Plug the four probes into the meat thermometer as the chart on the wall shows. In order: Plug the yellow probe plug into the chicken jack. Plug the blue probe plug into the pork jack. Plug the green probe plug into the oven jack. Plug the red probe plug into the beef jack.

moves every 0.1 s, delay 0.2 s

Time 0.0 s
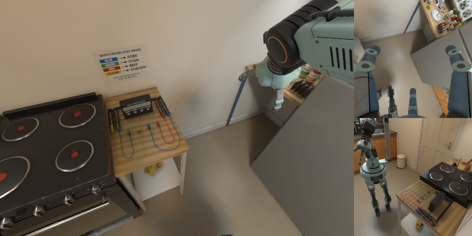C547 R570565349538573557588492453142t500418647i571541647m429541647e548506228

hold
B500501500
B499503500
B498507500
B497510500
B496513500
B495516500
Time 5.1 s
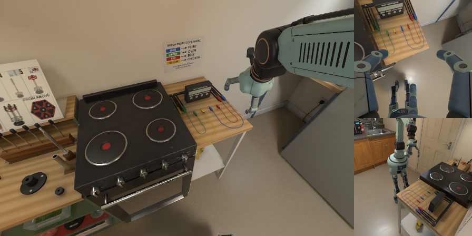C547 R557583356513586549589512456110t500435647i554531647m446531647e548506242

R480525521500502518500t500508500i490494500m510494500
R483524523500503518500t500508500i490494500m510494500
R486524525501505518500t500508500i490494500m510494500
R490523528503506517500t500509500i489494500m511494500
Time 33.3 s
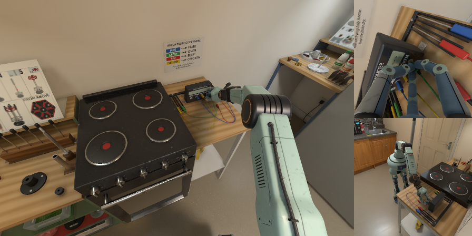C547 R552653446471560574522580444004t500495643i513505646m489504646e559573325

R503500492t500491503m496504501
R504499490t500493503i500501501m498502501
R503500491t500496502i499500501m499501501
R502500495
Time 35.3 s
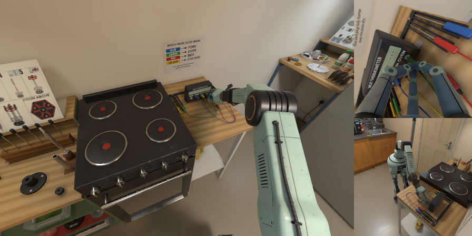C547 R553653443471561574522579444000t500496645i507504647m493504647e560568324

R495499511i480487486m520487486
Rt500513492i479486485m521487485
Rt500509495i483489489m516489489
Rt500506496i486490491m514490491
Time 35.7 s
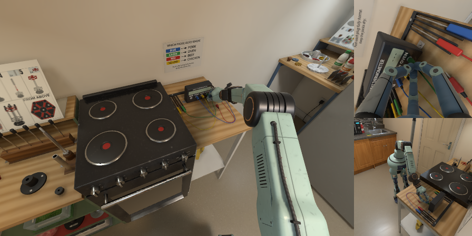C547 R553652445472561574522579443000t500497645i507506647m493506647e559570325

Rt500502499i491493495m508493495
Ri492493495
R499501501t500498500i496495497m504496497
R501500495t500490500i505500498m496500498
R505494490t500485501i510504499m490504499
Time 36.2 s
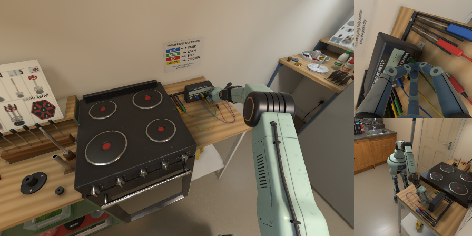C547 R553652445472561574522579443000t500496646i507507648m493506647e559570325

R509489487500500500500t500487501i510506500
R516494484498499499500
R522503483495498498500m496502501
R523510485494498498500
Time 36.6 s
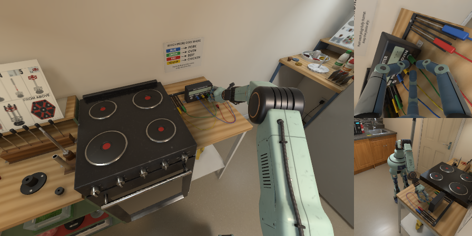C547 R556649440472561574522579443019t500481647i515509646m485509646e560564322

R521515488495498498500
R517514491496499499500
R512510494497499499500
R506505497498499499500
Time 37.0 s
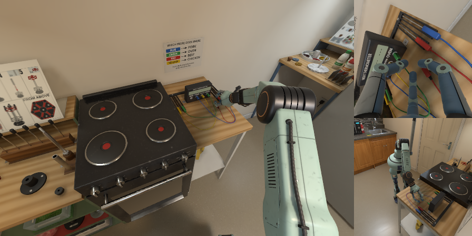C547 R565654433471567569526574438024t500480647i518510647m483510647e565563320

R501502499
hold
hold
R499501499500502500500
R498501498500504500500
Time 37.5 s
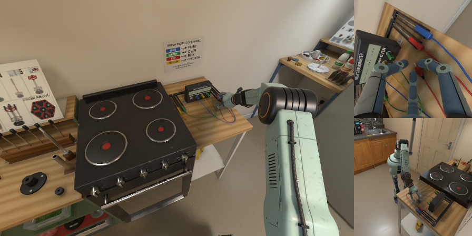C547 R567656432471569567527573437024t500480647i518510647m483510647e567564321

R497502497500506500500
R496502496500508500500
R496503495500509500500
R496503494500508500500
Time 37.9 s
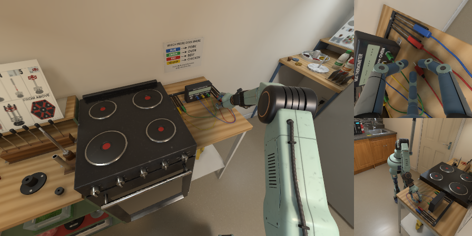C547 R567657431475569568524573436024t500480647i518510647m483510647e565562320

R497502495500506500500
R499502497499505500500
R500506499
R499510500
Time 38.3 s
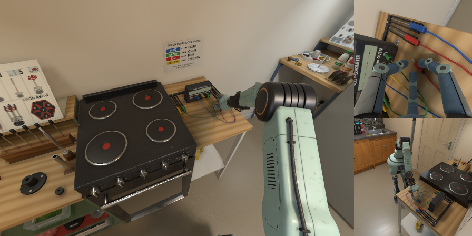C547 R565658429483569571516573433024t500480647i518510647m483510647e562559319

R499510500
R500508500t500506500i495497500m504498500
R500507500
R500507500m505499500
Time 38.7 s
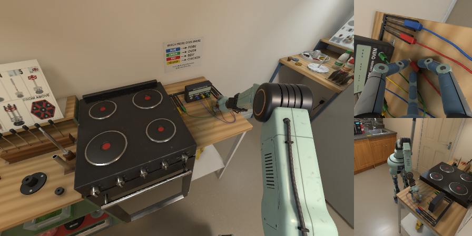C547 R565661429485569570514572432024t500480647i517510646m483509647e562561320

R500507500t500506500i495500501m505500501
R500506500500500500500t500505500i495501501m504501501
Rt500505500i499504501m500504501
Rt500503498i495502499m504502499
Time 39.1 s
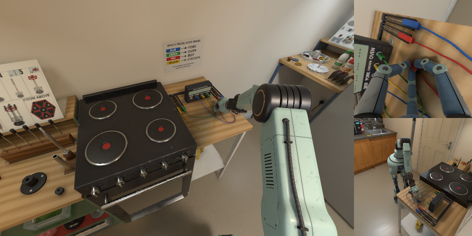C547 R565662429485569571515572433011t500486647i513503646m487503646e562562321

R500499501t500508496i490499496m510499496
R500491501t500511494i485496493m515496493
R501480501t500511494i484494491m516494492
R498471500t500508496
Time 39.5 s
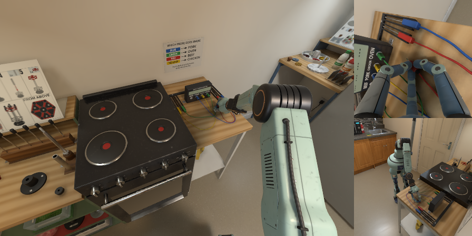C547 R565662428485569571514572433007t500490646i512503647m487504646e562561320

R483472497501498500500
R466479495503495501500
R455488493504493501500
R451495492504493501500
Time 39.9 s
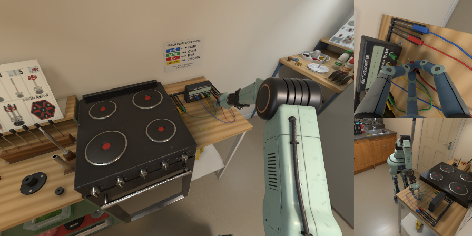C547 R562652428484569571515573433003t500495644i511503646m488504646e560554317

R451499493503494501500
R453501494503494501500
R461506499503495501500
R470511505
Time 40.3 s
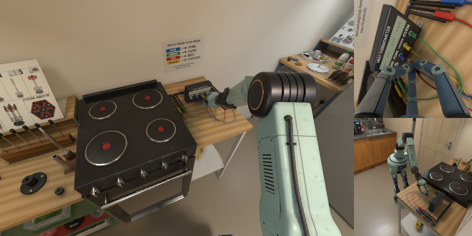C547 R542648425476564573520577439003t500495644i511503646m488504646e552550315

R481513507
R490511507
R495506504
hold
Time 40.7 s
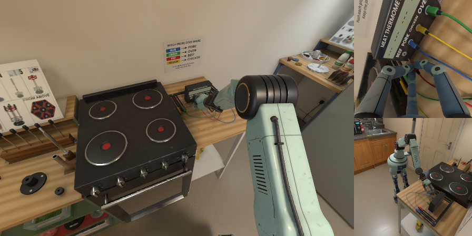C547 R528652426472562573522578442003t500495644i511503646m488504646e546553317

hold
hold
R500499504502499501500
R499499507503499501500
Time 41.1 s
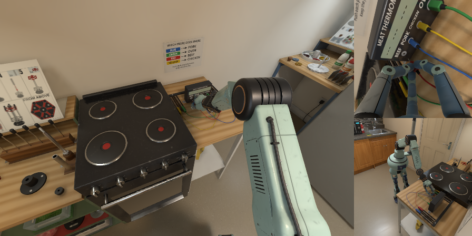C547 R527654428472562573522578442003t500495644i511503646m488504646e545555318

R499500507503500501500
R498500507502500501500
R497500507
R497500506501500500500
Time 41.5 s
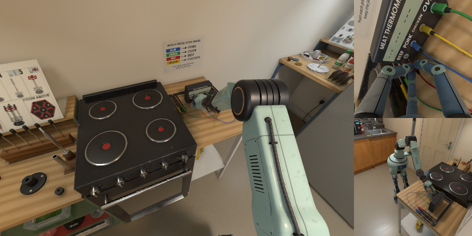C547 R526654430471559575522581445003t500495644i511503646m488504646e546557319

R498499505
R499500504
R499500504
R499500504
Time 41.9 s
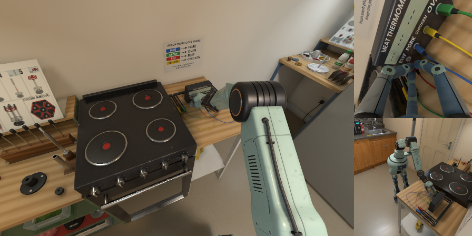C547 R525653433471558576522581446003t500495644i511503646m488504646e545559320

R499500503
hold
hold
R499500503t500508495i481492489m518492489
R498500504t500515491i473488481m526487482
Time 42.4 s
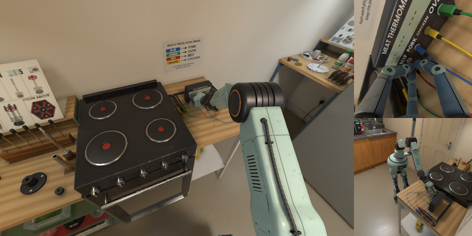C547 R525653434471558576522581446003t500495644i511504646m488504646e545560321

R498500505t500516489i471486478m529485479
Rt500512492i477489484m522489485
R500500501t500503498i492496496m508496496
R500500500t500497501i501501500m499501500
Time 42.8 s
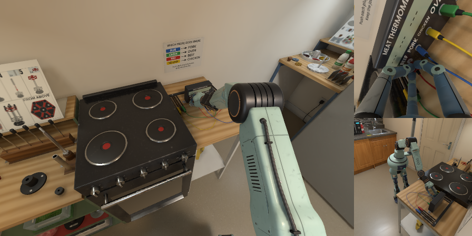C547 R524653435471558576522581446001t500497643i511503646m489504646e545561321

R500500500t500496501i503502500m497502500
R500500499t500494501i504503500m496503500
R501500496t500488502i505505500m494505500
R503500493m496504500
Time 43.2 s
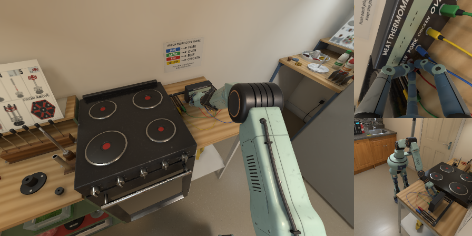C547 R524653435471558576522581446006t500494644i513504647m487505646e545560321

R504500491i502503500m499502500
R503500492t500497501i500501500
R501500495
hold
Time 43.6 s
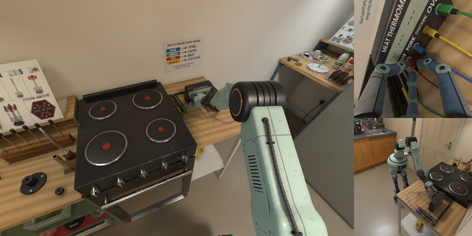C547 R525653432471558576521581446021t500483646i517509647m482509646e545558320

Rt500499500
Rt500505500i495498500m504499500
hold
Ri495498500
Rt500505500i495497500m503498500
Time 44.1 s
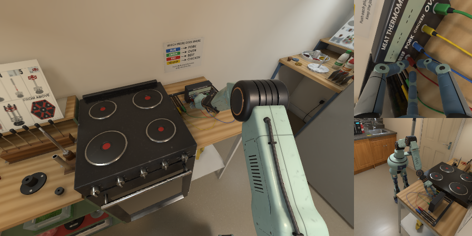C547 R526653431471558576521581446020t500482646i516509647m484509646e545558319

Rt500505500i495497500m503498500
Rt500505500i495497500m503498501
Rt500505500i495497499m504498500
Rt500505500i495497499m504498500
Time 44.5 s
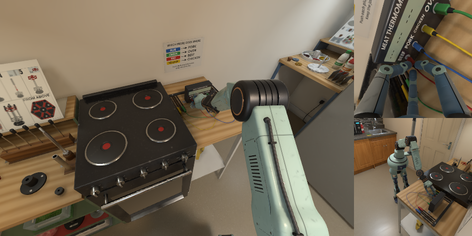C547 R526653431471558576522581446008t500489647i510506647m488507646e545558319

Rt500501500i498499499m502499499
R499499502t500505496i491495494m508495495
R498498505t500509494i486492491m513492492
R497498506t500509495i487492492m512493493
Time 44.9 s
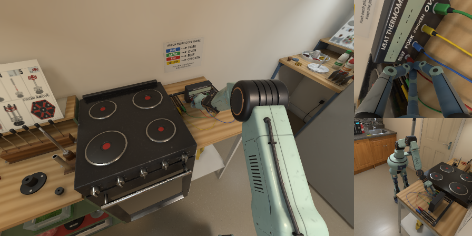C547 R526653431471558576522581446002t500493647i508505648m490506647e545557319

R497497508t500505499i491494496m507496497
R496498510t500504499
R495499511
Rt500504498
